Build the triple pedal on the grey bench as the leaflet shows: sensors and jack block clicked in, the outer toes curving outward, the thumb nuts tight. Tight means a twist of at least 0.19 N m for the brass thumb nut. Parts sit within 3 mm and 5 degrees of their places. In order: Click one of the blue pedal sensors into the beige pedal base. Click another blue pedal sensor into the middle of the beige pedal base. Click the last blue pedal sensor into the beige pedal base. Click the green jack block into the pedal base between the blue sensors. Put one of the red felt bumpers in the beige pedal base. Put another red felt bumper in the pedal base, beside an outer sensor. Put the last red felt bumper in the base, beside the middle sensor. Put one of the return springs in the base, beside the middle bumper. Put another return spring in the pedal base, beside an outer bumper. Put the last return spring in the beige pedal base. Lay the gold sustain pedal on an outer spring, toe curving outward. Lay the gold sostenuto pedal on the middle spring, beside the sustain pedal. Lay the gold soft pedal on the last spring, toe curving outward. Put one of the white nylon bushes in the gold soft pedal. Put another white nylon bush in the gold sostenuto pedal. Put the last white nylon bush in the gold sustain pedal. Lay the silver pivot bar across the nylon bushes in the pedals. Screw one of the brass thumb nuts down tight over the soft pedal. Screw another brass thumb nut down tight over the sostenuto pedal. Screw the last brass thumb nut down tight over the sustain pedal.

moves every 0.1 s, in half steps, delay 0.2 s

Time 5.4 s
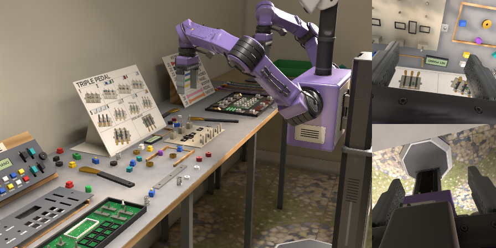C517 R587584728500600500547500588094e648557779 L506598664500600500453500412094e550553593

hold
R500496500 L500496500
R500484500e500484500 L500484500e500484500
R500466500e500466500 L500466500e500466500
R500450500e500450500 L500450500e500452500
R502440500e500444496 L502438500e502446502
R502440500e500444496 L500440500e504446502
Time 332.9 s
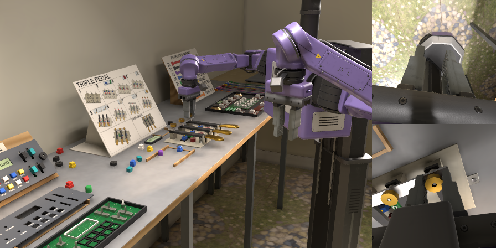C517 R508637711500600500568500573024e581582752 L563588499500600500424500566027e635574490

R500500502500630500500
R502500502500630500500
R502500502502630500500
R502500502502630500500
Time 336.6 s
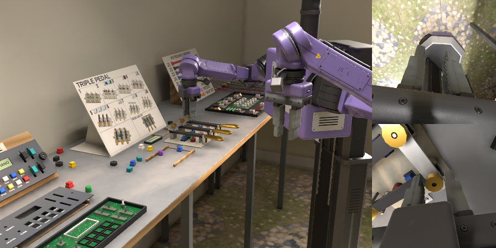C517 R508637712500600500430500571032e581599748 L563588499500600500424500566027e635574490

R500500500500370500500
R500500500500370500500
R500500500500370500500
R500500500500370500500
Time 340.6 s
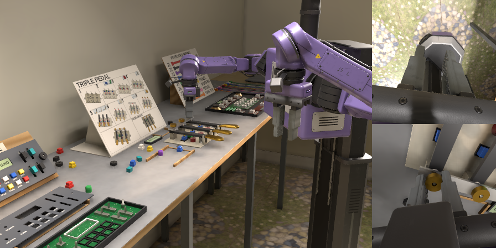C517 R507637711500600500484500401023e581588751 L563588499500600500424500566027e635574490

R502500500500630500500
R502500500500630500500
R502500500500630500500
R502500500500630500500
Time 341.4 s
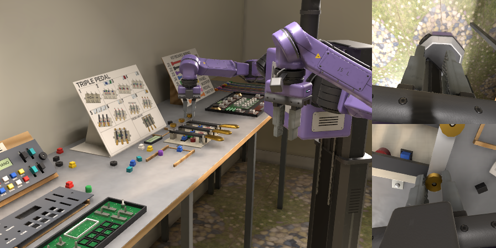C517 R508637712500600500403500523023e582595749 L563588499500600500424500566027e635574490

R500500500500600500500
R500500500500568500500
R500500500500534500500
R500498500500514500500
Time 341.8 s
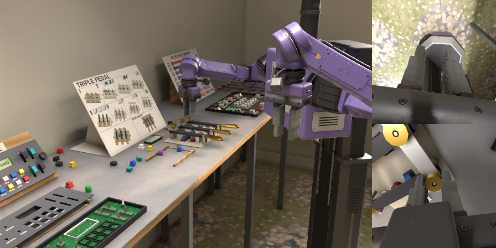C517 R508637712500600500438500579023e581600748 L563588499500600500424500566027e635574490

hold
hold
R500498500500476500510
R500498500500450500500
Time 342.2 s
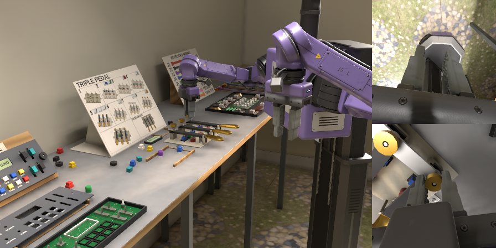C517 R508637711500600500451500587023e581601747 L563588499500600500424500566027e635574490

R500500500500414500500
R500500500500390500500
R500500500500376500500
R500500500500372500500
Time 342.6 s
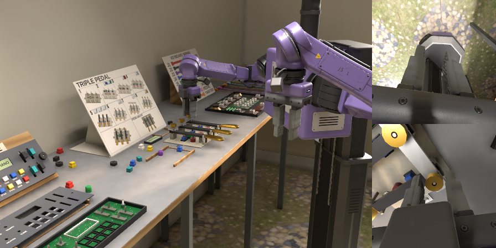C517 R508637711500600500423500564033e581598749 L563588499500600500424500566027e635574490

R500500500500370500500
R500500500500370500500
R500500500500370500500
R500500500500370500500
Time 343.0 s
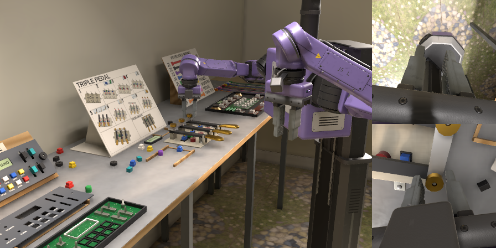C517 R508637712500600500400500499033e581593750 L563588499500600500424500566027e635574490

R500500500500370500500
R500500500500370500500
R500498500500370500500
R500498500500370500500
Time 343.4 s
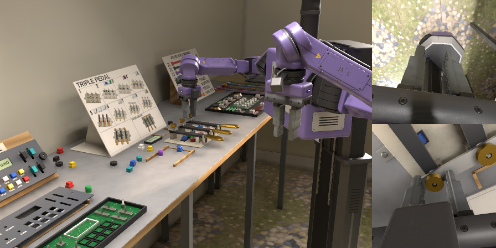C517 R508637711500600500441500419033e581589751 L563588499500600500424500566027e635574490

R500500500500370500500
R502500500500370500500
R502500500500370500500
R500500500500370500500
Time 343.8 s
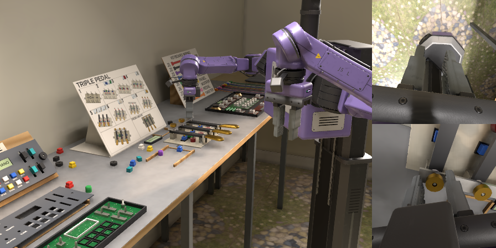C517 R508637711500600500509500400033e581587751 L563588499500600500424500566027e635574490

R500500500500370500500
R500500500500370500500
R500500500500370500500
R500500500500370500500
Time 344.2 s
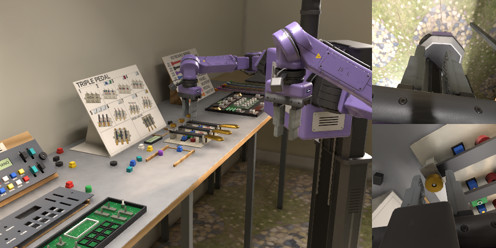C517 R508637711500600500580500439033e582585752 L563588499500600500424500566027e635574490

R500500500500370498500
R500500500500370498500
R500500500500370500500
R500498502500376500500
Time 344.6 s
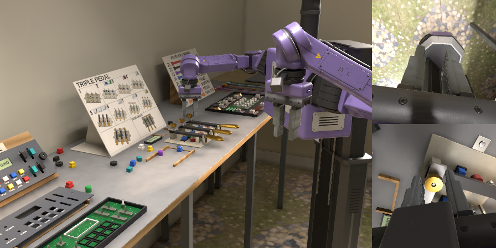C517 R508637711500600500596500528033e581583752 L563588499500600500424500566027e635574490

R500500500500400500500
R500500500500436500481
R500502500500488500500
R502500502500534500500
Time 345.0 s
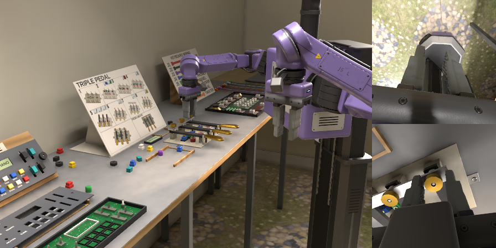C517 R508637711500600500554500584033e581582752 L563588499500600500424500566027e635574490

R502500502500580500500
R502500502500610500500
R500500500500626500500
R500500500500632500500
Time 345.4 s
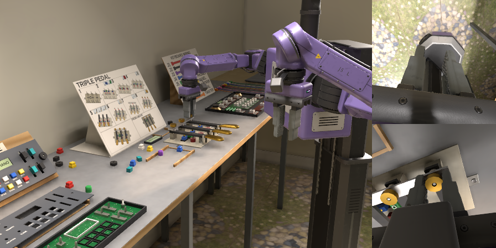C517 R508637711500600500573500568024e582583752 L563588499500600500424500566027e635574490

R502500500500632500500
R502500502500632500500
R502500502500630500500
R502500502500630500500
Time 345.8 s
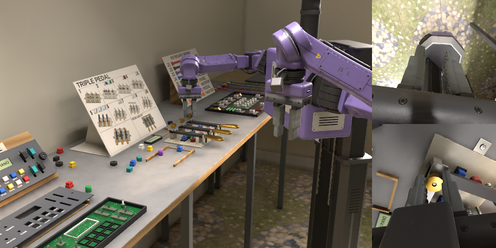C517 R508637711500600500600500503024e581584752 L563588499500600500424500566027e635574490

R502500502500630500500
R502500500500630500500
R502500500500630500500
R502500500500630500500
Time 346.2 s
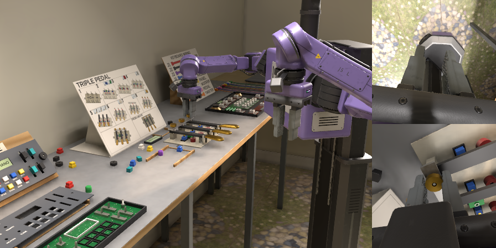C517 R508637711500600500562500422024e581586751 L563588499500600500424500566027e635574490

R502500500500630500500
R502500500500632500500
R502500500500632500500
R502500500500630500500
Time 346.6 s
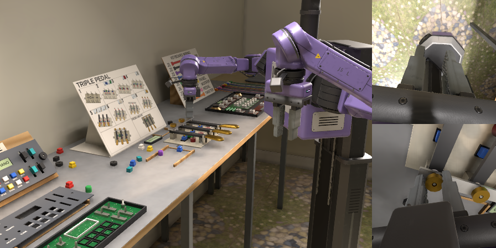C517 R508637711500600500485500401024e581588751 L563588499500600500424500566027e635574490

R502500500500630500500
R502500500500630500500
R502500500500630500500
R502500500500630500500
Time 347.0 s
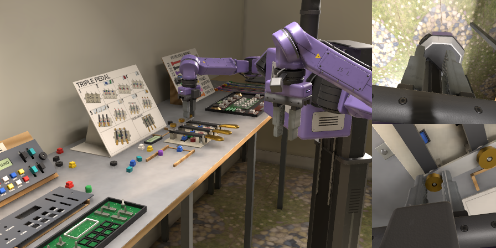C517 R508637711500600500417500444024e581591750 L563588499500600500424500566027e635574490

R502500500500630500500
R502500500500630500500
R502500500500630500500
R502500500500626500500
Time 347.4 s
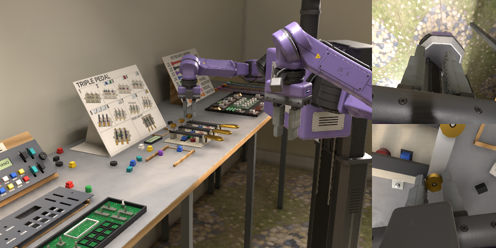C517 R508637711500600500401500513024e581594750 L563588499500600500424500566027e635574490

R500500500500600500500
R500500500500568500500
R500500500500536500500
hold
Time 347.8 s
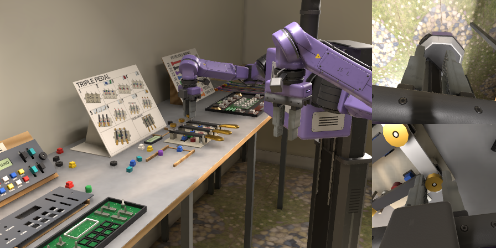C517 R508637711500600500442500582024e581600748 L563588499500600500424500566027e635574490

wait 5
R502502500
hold
hold
R502502500500476500510
R502502500500450500508
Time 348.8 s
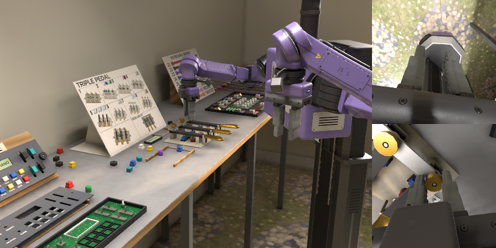C517 R508637711500600500451500587024e581600748 L563588499500600500424500566027e635574490

R500500500500414500500
R500500500500390500500
R500500502500374500500
R500500500500370500500
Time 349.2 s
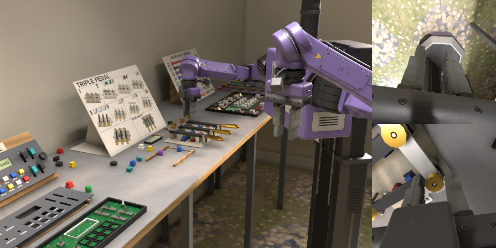C517 R508637711500600500429500571032e581598749 L563588499500600500424500566027e635574490

R500500500500370500500
R500498500500370500500
R500500500500370500500
R500500500500370500500
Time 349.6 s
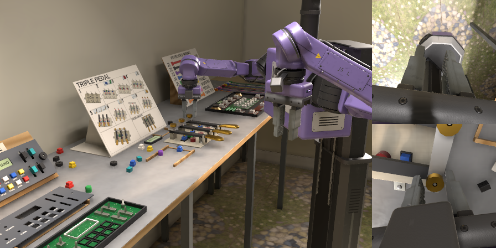C517 R508637711500600500400500498032e581593750 L563588499500600500424500566027e635574490

R500500500500370500500
R500498500500370500500
R500500500500370500500
R500500500500370500500
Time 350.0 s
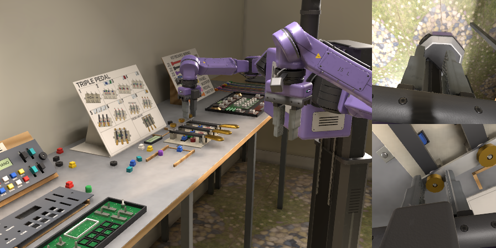C517 R508637711500600500434500425032e581589751 L563588499500600500424500566027e635574490

R500500500500370500500
R500498500498368500500
R500500500500368500500
R500500502500370500500
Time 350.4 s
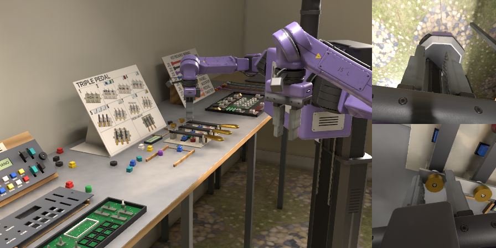C517 R508637711500600501510501401032e582587751 L563588499500600500424500566027e635574490

R500500500500370500500
R500500500500370498500
R500500500500370500500
R500500500500370500500
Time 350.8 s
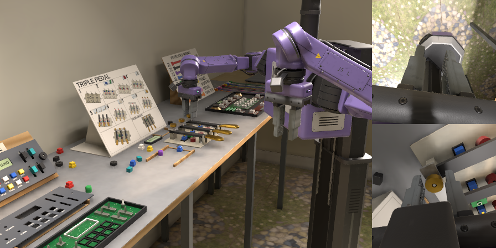C517 R508637711500600500580500440032e582585752 L563588499500600500424500566027e635574490

R500500500500370500500
R500500500500368500500
R500500500500368498500
R500500500500374500500
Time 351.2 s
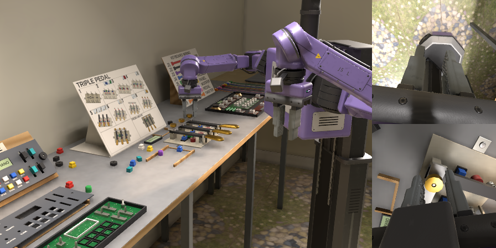C517 R508637711500600500598500519032e582583752 L563588499500600500424500566027e635574490

R500500500500400500500
R500500500500432500500
R502500500500464500500
hold
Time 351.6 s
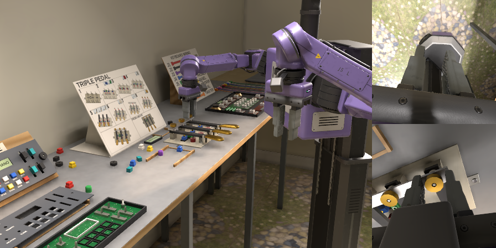C517 R508637711500600500552500585032e581582752 L563588499500600500424500566027e635574490

R500500500
hold
hold
R500500500500524500481
R500500500500550500500
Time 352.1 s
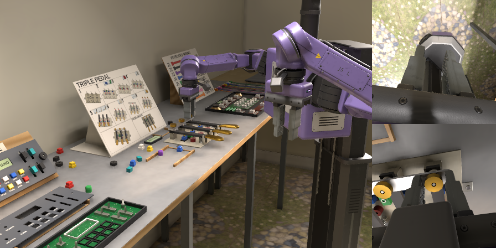C517 R508637711500600500543500590032e582582752 L563588499500600500424500566027e635574490

R500500502500586500500
R500500502500610500500
R500500502500626500500
R500500502500630500500
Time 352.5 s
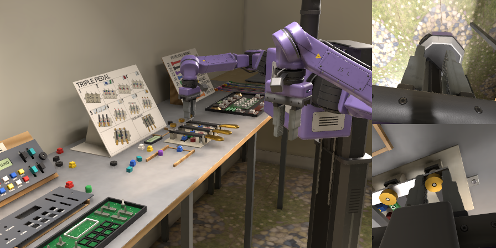C517 R508637711500600500572500569024e582583752 L563588499500600500424500566027e635574490

R502500502500630500500
R502500502500630500500
R502500502500632500500
R502500502500632500500
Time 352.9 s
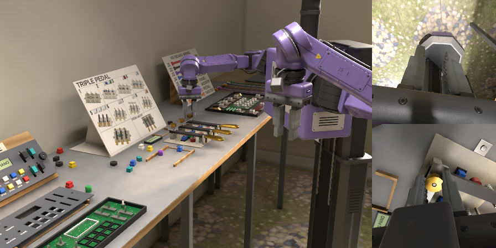C517 R508637711500600500600500505024e581584752 L563588499500600500424500566027e635574490

R502500502500630500500
R502500502500630500500
R502500502500630500500
R502500502500630500500
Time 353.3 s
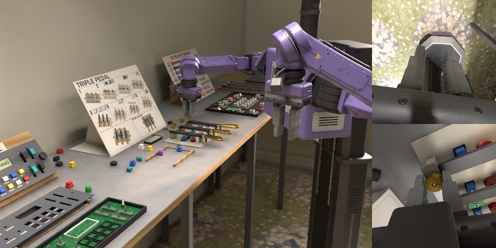C517 R507637711500600500571500430024e582585751 L563588499500600500424500566027e635574490

R502500502500630500500
R502500500500632500500
R502500500500632500500
R502500500500630500500
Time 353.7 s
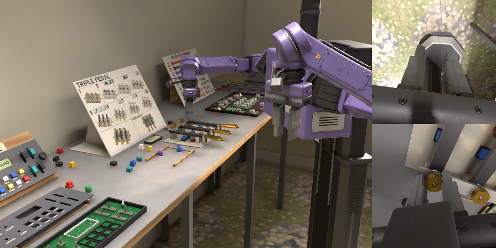C517 R507637711500600500487500401024e582588751 L563588499500600500424500566027e635574490

R502500500500630500500
R502500500500626500500
R502500500498608500500
R502500500498586500500
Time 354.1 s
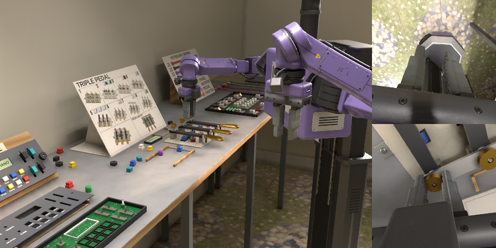C517 R507637711500600501424500434024e582590751 L563588499500600500425500566027e635574490

R502500500500572500500
R502500500500566500500
R502500500500566500500
R502500500500566500500
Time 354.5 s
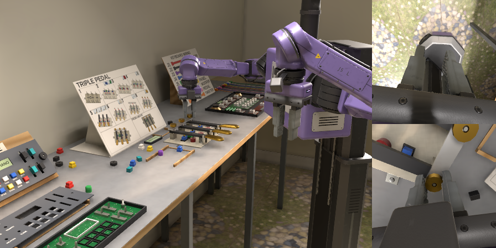C517 R508637712500600500400500495024e582593750 L563588499500600500424500566027e635574490

R502500500500566500500
R502500500500564500500
R500498500500564500500
R500498500500564500500
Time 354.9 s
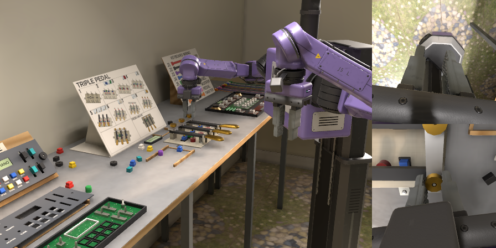C517 R508637712500600500407500536023e582596749 L563588499500600500424500566027e635574490

R500498500500552500500
R500500500500488500500
hold
hold
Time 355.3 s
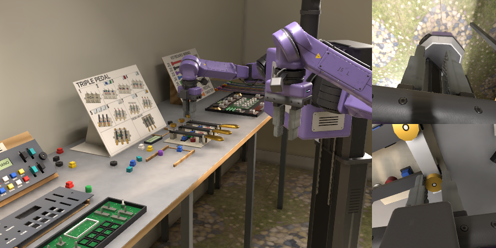C517 R508637712500600500423500564023e581598749 L563588499500600500424500566027e635574490

hold
hold
R500500500500498500512
hold
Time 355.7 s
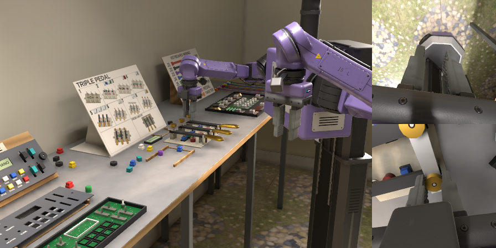C517 R508637712500600500416500554023e581597749 L563588499500600500425500566027e635574490

hold
hold
hold
hold
R502478498
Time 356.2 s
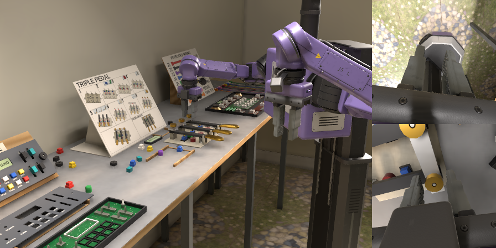C517 R508638712500600500415500553035e581597749 L563588499500600500424500566027e635574490

R506452497
R517416492
R532390486
R545372479
R549370476
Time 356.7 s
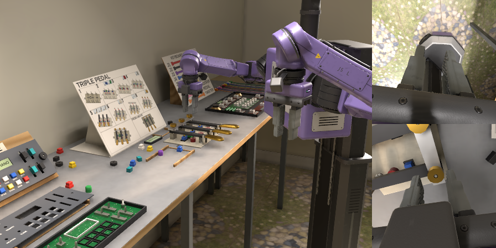C517 R509630711500600500415499553035e581595750 L563588499500600500424500566027e635574490

R543394479
R532424484
R517460492
hold
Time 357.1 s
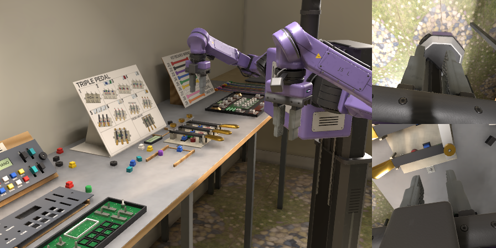C517 R517607707499600500415499553035e579588751 L563588499500600500424500566027e635574490

hold
hold
hold
hold
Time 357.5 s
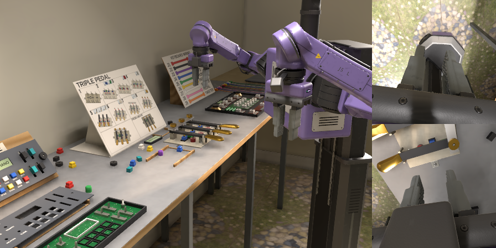C517 R519602706500600500415499553035e579586751 L563588499500600500424500566027e635574490

hold
hold
hold
hold
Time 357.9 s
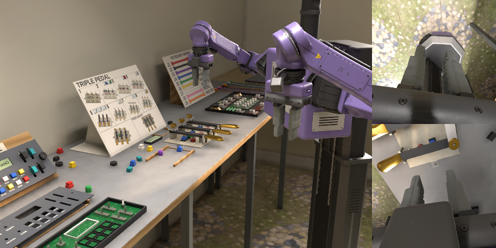C517 R519602706500600500415500553035e579586751 L563588499500600500424500566027e635574490

hold
hold
hold
hold
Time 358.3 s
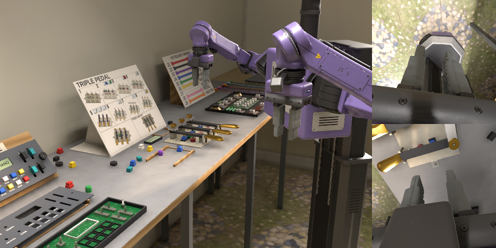C517 R519602706500600500415500553035e579586751 L563588499500600500424500566027e635574490

done
